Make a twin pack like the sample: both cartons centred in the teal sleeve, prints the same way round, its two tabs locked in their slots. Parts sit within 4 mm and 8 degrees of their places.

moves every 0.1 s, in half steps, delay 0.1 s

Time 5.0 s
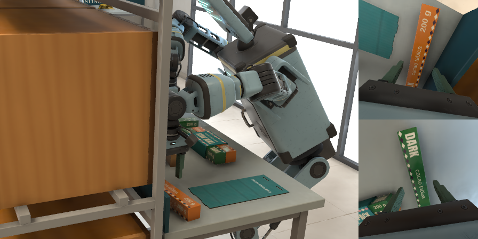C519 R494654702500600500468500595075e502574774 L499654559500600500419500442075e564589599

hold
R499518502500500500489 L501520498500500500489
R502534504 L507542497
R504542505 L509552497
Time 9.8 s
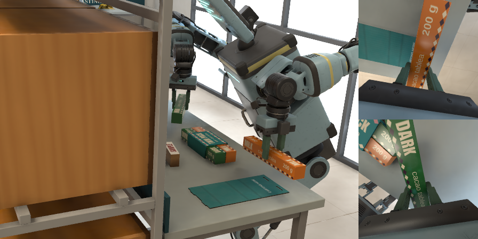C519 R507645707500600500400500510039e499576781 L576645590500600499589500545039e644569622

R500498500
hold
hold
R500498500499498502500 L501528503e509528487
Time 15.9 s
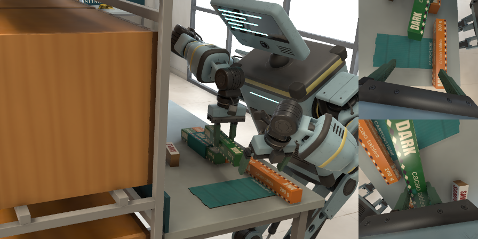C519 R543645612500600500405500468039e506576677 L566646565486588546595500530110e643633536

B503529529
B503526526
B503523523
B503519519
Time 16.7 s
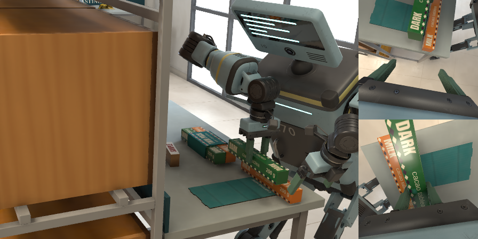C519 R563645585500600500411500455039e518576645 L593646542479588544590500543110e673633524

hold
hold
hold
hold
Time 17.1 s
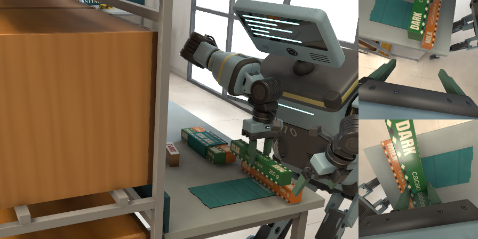C519 R564645584500600500411500454039e518576643 L594646541479588543590500544110e674633523

hold
hold
hold
R496524502
R492550504500502500500
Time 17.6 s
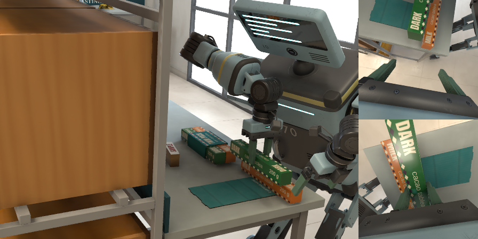C519 R564647584500600500411500454039e518577643 L594645541479588543590500544110e674633523

R492568504
R496568502
R499552502
R500528500500500500510
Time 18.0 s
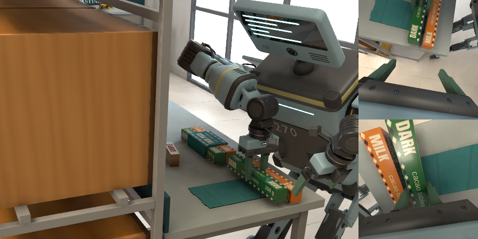C519 R563660585500600500411500455039e516582641 L594646541479588543590500544110e674633523

R500510500500500500505
R500500500
R500484500
R500468500
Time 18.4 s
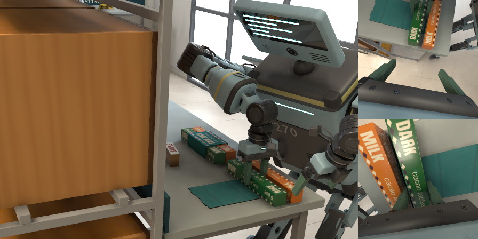C519 R563662585500600500411500455044e516584640 L594646541479588543590500544110e674633523

R500462500
R503464502500500500540 L498502503
R525478510500500500540e512480501 L489508519
R543496519500500500540e519480494 L477516540
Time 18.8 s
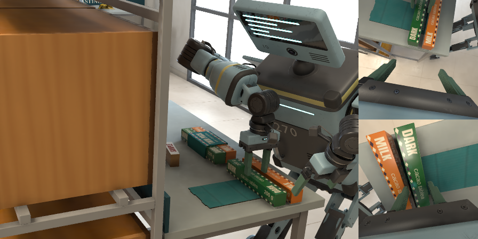C519 R565654586500600500411500455064e517580641 L593646543479588543590500544110e674633523

R533502515500500500540 L464526563500498500500
R511506505500500500532 L454532578
R499530502 L457530570
R499554502 L470522552
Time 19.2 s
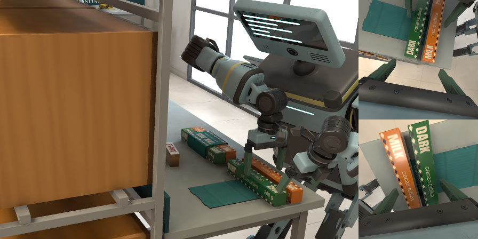C519 R569657588500600500411500455110e519579640 L585652557479588543589500545110e665638523

R502542501 L484512528
hold
hold
R500500500500500500477
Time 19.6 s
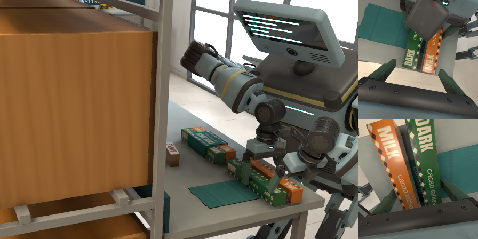C519 R570662588500600500411500455110e519582639 L583654561479588543589500545110e663640524

hold
hold
hold
R500498500500500500489
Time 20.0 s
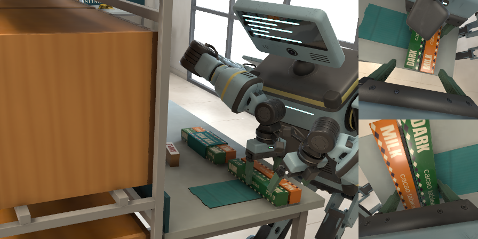C519 R569662588500600500411500455087e519582639 L583654561479588543589500545110e663640524

hold
hold
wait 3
R501500498500500500513 L502500501500500500490
hold
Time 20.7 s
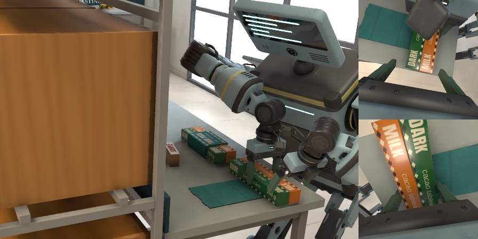C519 R569662588500600500411500455081e519582638 L583654561479588543589500545106e663640524

R500500500 L500500500
hold
R500488500500500500518 L498508506
R500466500 L499522516
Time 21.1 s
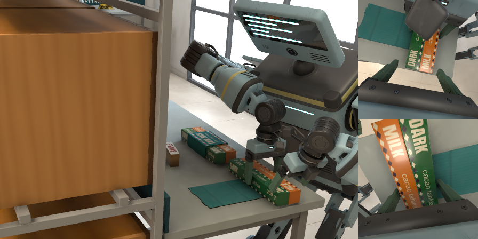C519 R569661588500600500411500455106e519582639 L583654561479588543589500545100e663640524

R490452493 L498534521500502500496
R475448480501500498500 L496540519
R455460462 L496538517
R435480446501500496500 L495530511
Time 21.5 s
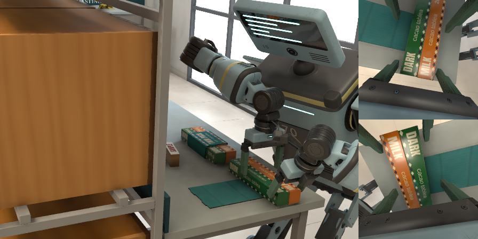C519 R564651583501600500411501455110e518579641 L582662565479588543590500544096e663644525

R423498438502500494500 L497518505500500500490
R417504437e496532485 L499508502
R418512439501500498500e502528482 L500502500500500500489
R419524448501500498500
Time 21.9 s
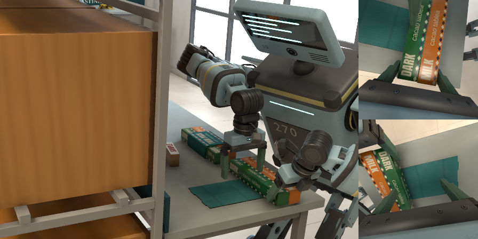C519 R549651572504600502411504455110e516585640 L582664566479588543590500544080e663645526

R427532458
R441530470
R464520482
R486508493 L500500500500500500507
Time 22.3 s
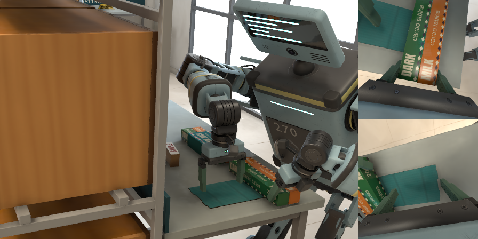C519 R535657564505600503411506456110e516592636 L582664566479588543590500544079e663645526

hold
hold
R500500500
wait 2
R502526497501494503500 L501502498497500498500
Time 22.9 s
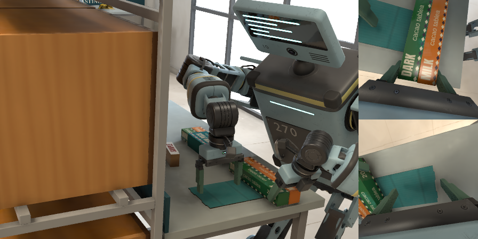C519 R534658563505600502411505455110e516593636 L582664566479588543590500544079e663645526

R503550492502488504500 L501506498
R504548493503490502500 L501506498497500498500
R502528497
R506512502
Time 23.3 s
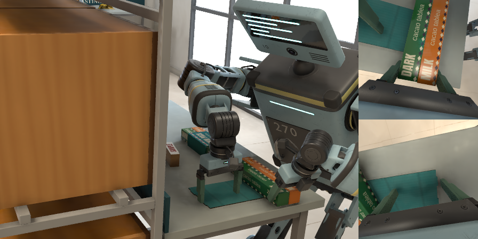C519 R535665562503600504413504450110e518597633 L582664566479588542590500544079e663645526

R508502503497500501500
R508498503487500491500
R503490502475500483500
R503482502469500481500
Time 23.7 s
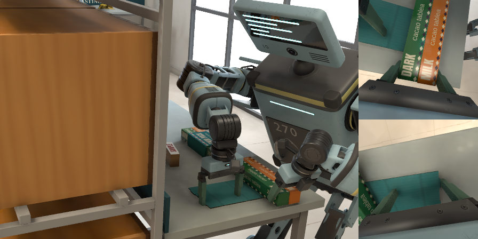C519 R536666562504600499413503450110e515597635 L582664566479588542590500544079e663645525

R506478499467504480500
R509474497472514484500e465494548
R512470493477522487500e479484534
R512458496486516493500e490474525
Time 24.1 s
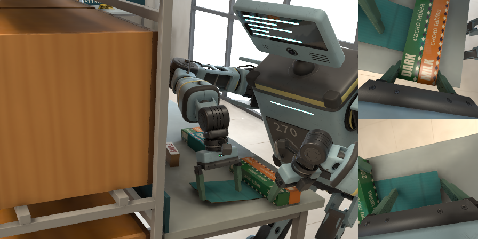C519 R536662562516596477412503454110e505597647 L582664566480588542590500543079e663645525

R512448501492506494500
R517440507499502497500
R522436510504500501500
R531432514511498505500
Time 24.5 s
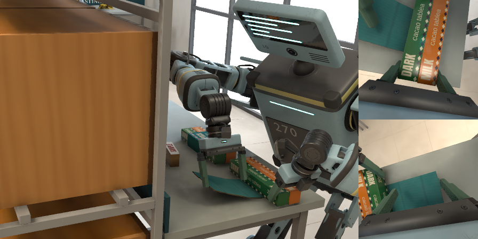C519 R540650563518593469408504460110e505590651 L582664566480589542590500544079e663645525

R536434518519496508500
R541436521522496510500
R546440524525496512500
R553446529528496512500
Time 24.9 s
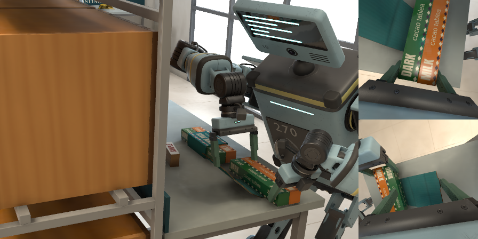C519 R546637566513597480409504458110e511582648 L582665566480588542590500544079e663645525

R553452529527496511460e555458469
R519468515518496510460e538472480
R474484499512496508460e517492490
R431506492505498506460
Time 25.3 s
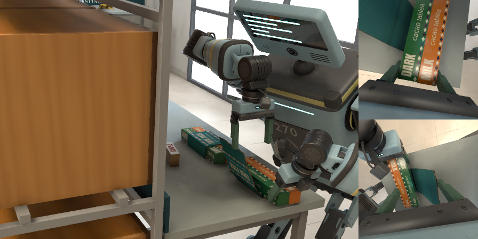C519 R555627571505600498410503456090e521574642 L582664566480589542590500544079e663645525

R405520491501498506460
R392528495498500506460
R391532496498500506460
R392534495498500506467
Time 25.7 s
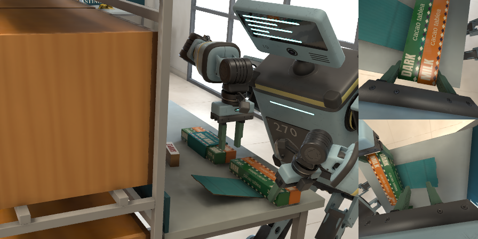C519 R537630570501600500411501455033e517577643 L582664566480589542590500544079e663645525

R397532495498500506500
R416526496497500505500
R439518497497500505500
R470510499
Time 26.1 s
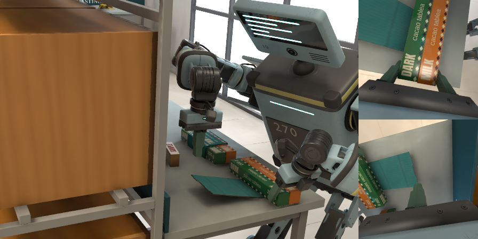C519 R516637569497600498411497455000e511583646 L582664566480589542590500544079e663645525

R491504499
hold
hold
R502536501502500497500
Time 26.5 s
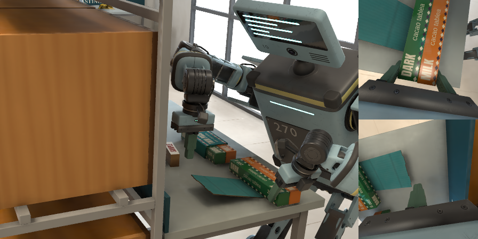C519 R512638569496600498411495455000e510584646 L582664566480589542590500544079e663645525

R503572502504500491500e490532493
R502594504505500489500
R503592502505500489500
R505584503
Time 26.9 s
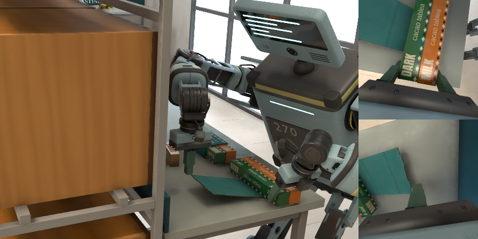C519 R513653570502600501411502455000e509590645 L582664566480589542590500544079e663645525

R508564503502500494500
R511526505507500486500
R516488508511500476500
R525446512514500473500
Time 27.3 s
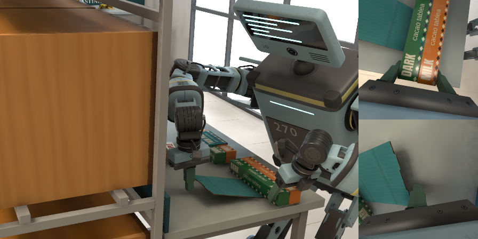C519 R515662571513599506412515456000e508599643 L582665566480589542590500544079e663645525

R535420516514500473500
R547414520511500476500
R552426523510500482540
R547444523506500492540e500468510
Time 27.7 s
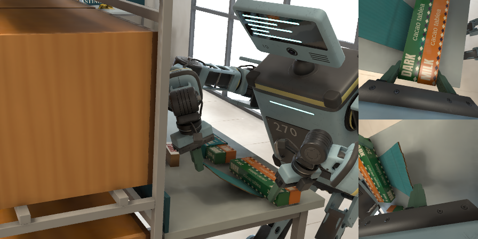C519 R522647575528595513415531458000e509596643 L582665566480589542590500544079e663645525

R538460519501500498540e499466516
R536474518499500502540
R544486520499500504540
R563506528501500503540
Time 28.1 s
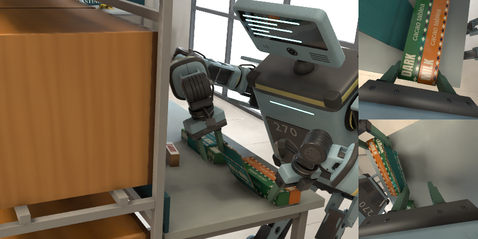C519 R532638579529595514415532458061e508588647 L582665566480589542590500544079e663645525

R581530538501500498540
R582546536503502485534
R574552533505502475500
R565560529502502479500
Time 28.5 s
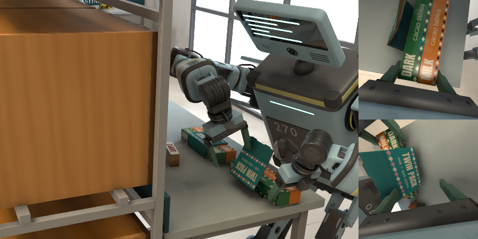C519 R549645587538591515418541460110e504592651 L582665566480589542590500544079e663645525

R562566530493504493500e484522516
R565556532484504509500
R565538532480502523500
R555522525475502529500 L500502500502498497500
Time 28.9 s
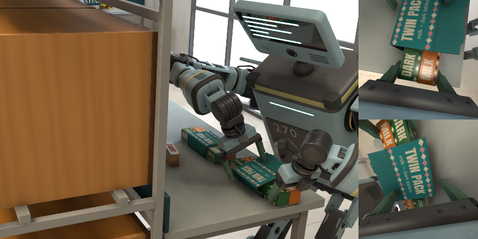C519 R561656593537593508417537459110e502594653 L582665566480589542590500544079e663645525

R538518519475502529500 L497498501506498495500
R519520511476502525500 L497496501507500493500
R508528506480500523496 L498494499507500490500
R499522502488500514500 L500494500506498492500
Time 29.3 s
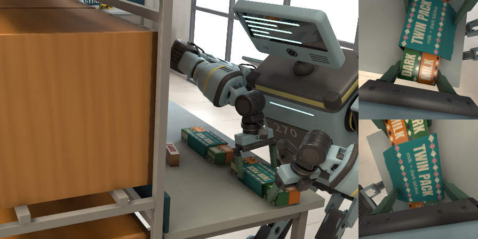C519 R568660596518598490411512456110e506584653 L582664566482588544590497543079e662645525

R494514498497500505490
R491508496 L500498500
R492506497502498501490
R492504497
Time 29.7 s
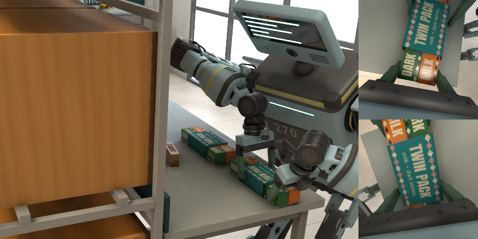C519 R567661596514598486410506456095e507582653 L582664566484588546590494544079e661645525

R494502498
R494500498503500499500
hold
R498500499500500500500
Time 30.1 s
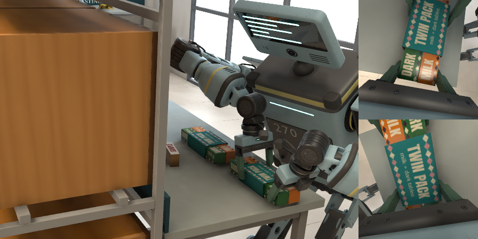C519 R566661595514598487411507456092e507583653 L582664566484587546589493544079e660645525

hold
R498502499499500502503 L500500500
R500502500498500503500 L500502500496502507500
R500504500497500508500 L502504501494502513521
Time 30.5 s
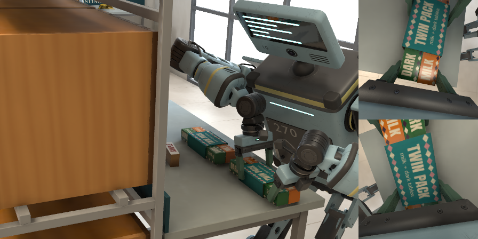C519 R566662595514598486411506456096e507583653 L581664566482588545590496544079e661645525

R500504500496500509497 L503500502496500509500
R500506500496500509500 L502492501
R500506500 L496462502
L490432508
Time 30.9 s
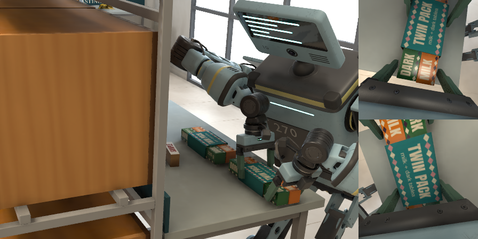C519 R566662595510598485410502456095e508581652 L582661566479588543590500544100e662644525

L474426521503502502500
L459440535509502504500
L457476538511502505500
L465512534509500504500
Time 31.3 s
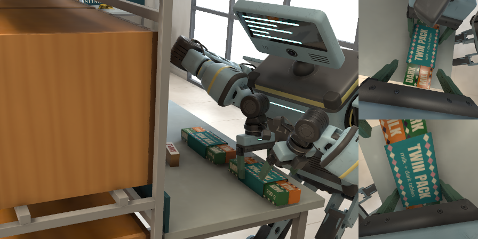C519 R566662595510598485410502456095e508581652 L576649571477586546590500543100e653641524

L484534523
L500538514
L504524505
hold
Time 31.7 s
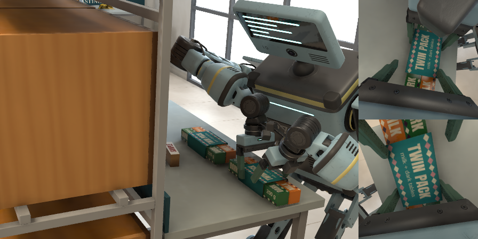C519 R566662596510598485410502456095e508581652 L573654576476584549590500544100e650645526

R498504499497500505494
hold
hold
hold
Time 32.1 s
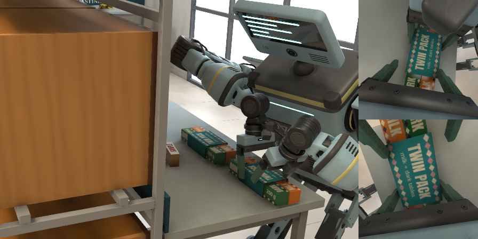C519 R566662596509598484410502456095e508581652 L573654576477584550590499544100e650645526

hold
R497504498
R497504498499500504490
hold
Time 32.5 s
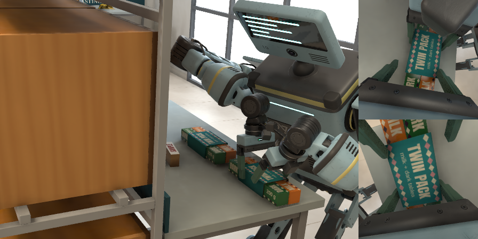C519 R567662596510598484410502456093e508581652 L573654576477584550590499544100e650645526

R497506498499500504490 L498510499
L498512499
R498506499 L498516499498500503500
R498508499 L498520499
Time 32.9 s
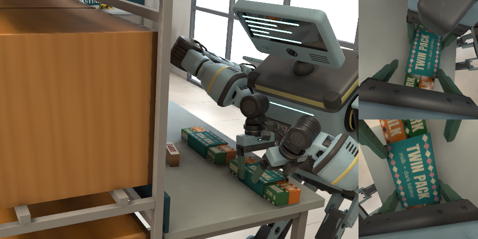C519 R566662595510598485410502456091e508581652 L573654576477583550590498543100e650645526

R498510499 L498522499
hold
L499518497
R498508499 L510498490
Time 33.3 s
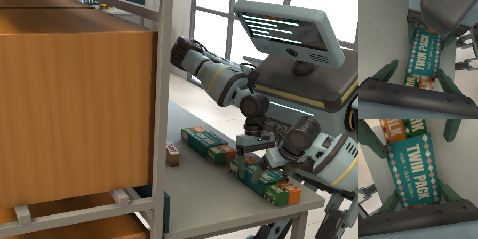C519 R566662595510598485410503456091e508581652 L573654576478583551590497543100e650645526

R498508499498500506510 L523476480492500504500
R500506500498500506505 L541462465492500504500
L550464459492500502500
R502498501 L535480473
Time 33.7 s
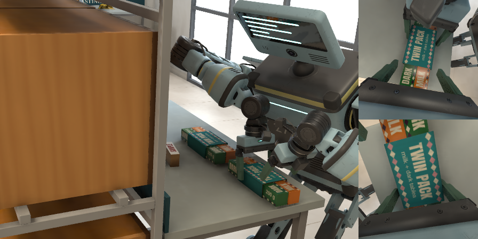C519 R566663595508598484410500456095e509581651 L579649571477585548590500544100e654642524

R500498500
hold
hold
hold
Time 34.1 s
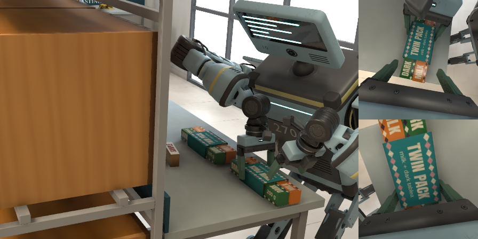C519 R566662595508598484410500456094e509581651 L582648569477585547590500544100e659640523

hold
L480506515503502499500
L461514529504504501500
L453520533
L461522529503502502500
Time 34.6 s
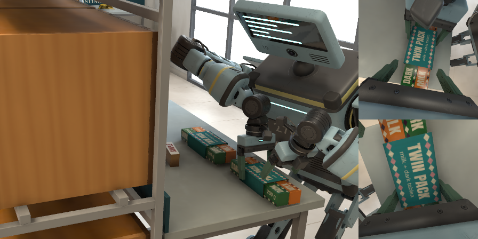C519 R566662595508598484410500456094e509580651 L576650573478584549591500542100e651642524

L478526519
R500500500500500500496 L494530508
L501526503
L500520500
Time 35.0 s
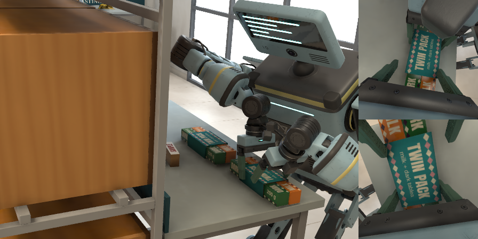C519 R566662595508598484410500456092e509581651 L573655576477583550591500542100e650645526

L500524500
L500528500
L500528500
hold
